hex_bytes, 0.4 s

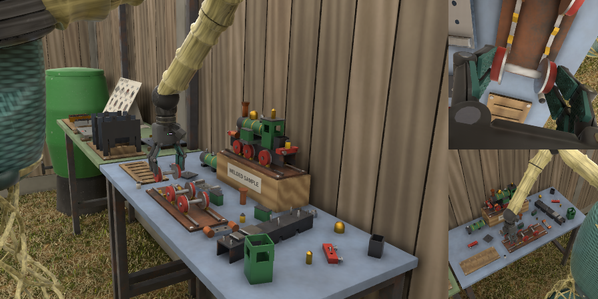R -182 392 1239, 0 100 1, -86 0 -51, 80. Base. Camera 484, 0 26 97, 100 -2 0

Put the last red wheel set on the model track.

9E9800890800800800629800800800
